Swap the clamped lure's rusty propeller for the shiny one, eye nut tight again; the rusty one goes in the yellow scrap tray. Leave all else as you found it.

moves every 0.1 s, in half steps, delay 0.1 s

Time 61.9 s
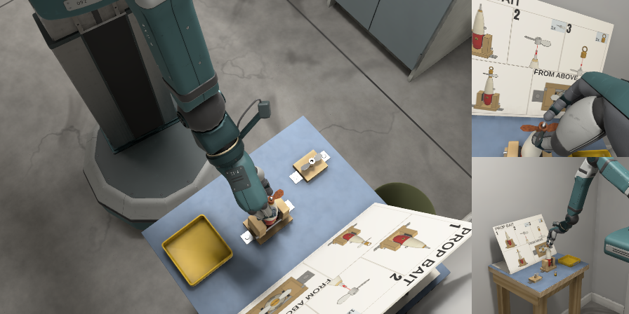C567 R511714318539592507517500401008t516531625i515564625m506543574e462586369

Rt499505500i500495500
Rt500505500i501495500
Rt500500499i501495500
Rt500499499i501495500
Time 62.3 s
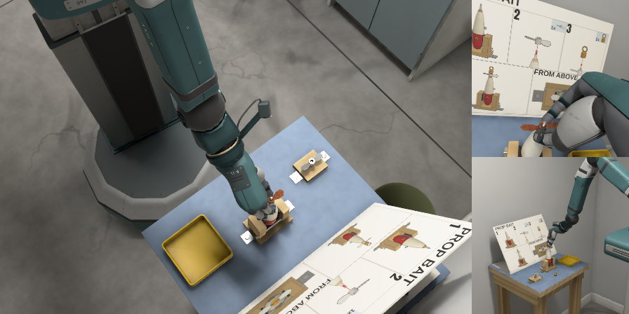C567 R511714318539592507517500401003t515534625i516558626m506543574e462586370

Rt500504499i500498499
Rt500510498i500496498m500500499
Rt501514497i501493497m500500497
R500496500t501513496i501490497
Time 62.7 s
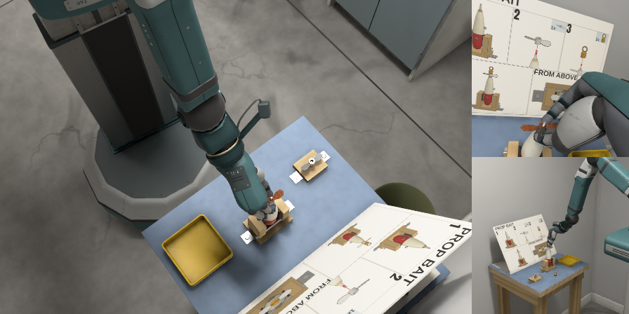C567 R511714318539592507517500401001t515535625i516557625m506544573e462586369

R500484500m500500497
R500468498m500500497
R491458496500502500500i502490496m500500497
R476456492500504500500m500500497
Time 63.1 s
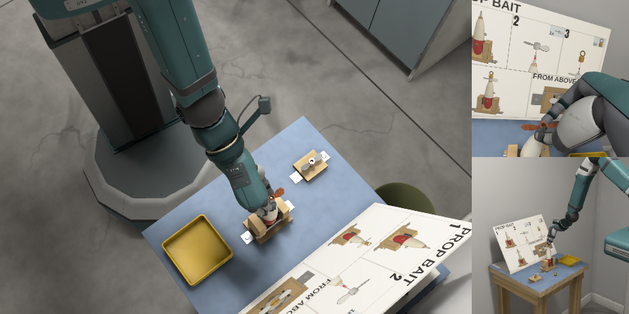C567 R511709318539592506516500401000t515536624i516557626m506544569e460582372

R447474479500512500500
R419498466500518500500m500500497
R403512461500522500500
R401518459500522500500m500500497
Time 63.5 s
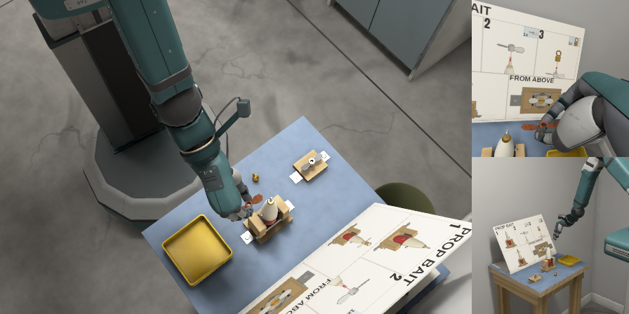C567 R495706311540592501505500400000t515536624i516558625m506544566e452579370

R406536462500522500500
R417558466500518502500
R438582475500514502500m500501498
R460596481500508500500
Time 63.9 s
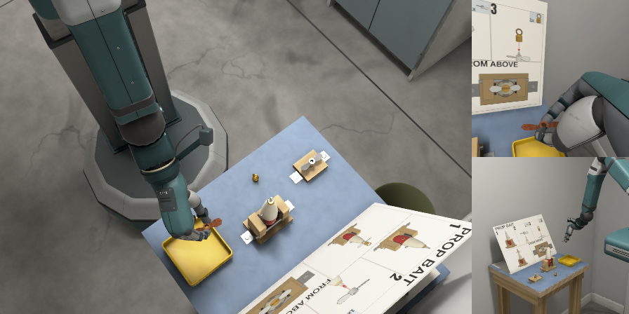C567 R479718304539592497491500400000t515536624i516558625m506544564e447587360

R474600489498506500500
R478592492498504500500
R483572495500504500500
R489548496
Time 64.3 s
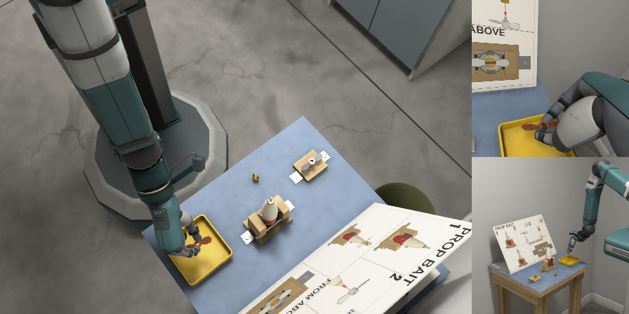C567 R475738302539592495488500401001t515536624i516558625m506545562e448604350

R494524499
hold
hold
hold
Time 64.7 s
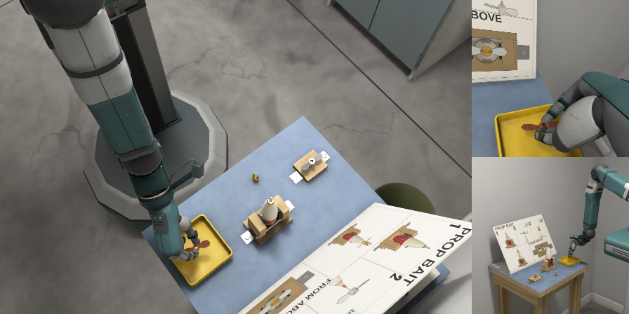C567 R474741302539592495487500401001t515536624i516558625m506545562e448607349

hold
R500512498
R500524498t502511497
R500532500
R500534500
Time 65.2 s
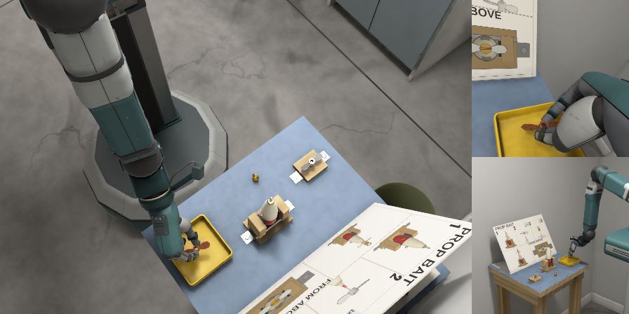C567 R474744302539592495487500401001t515536624i516557625m506545562e449611348

R500530500
R498526500
R498516500
hold
